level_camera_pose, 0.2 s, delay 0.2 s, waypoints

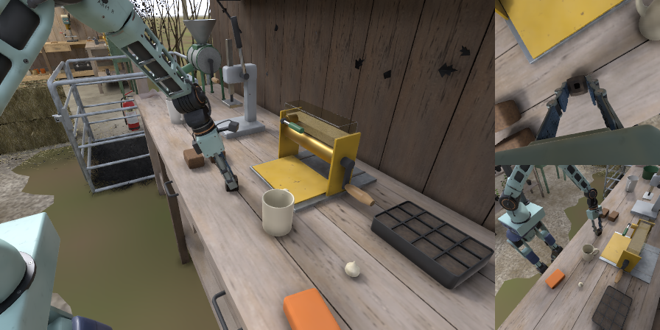R -64 453 692, 33 94 7, 20 0 -98, 40. Camera 492, -1 51 86, 100 2 0
R484613423533594507520500402040

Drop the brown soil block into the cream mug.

R486596421533594508519501402038
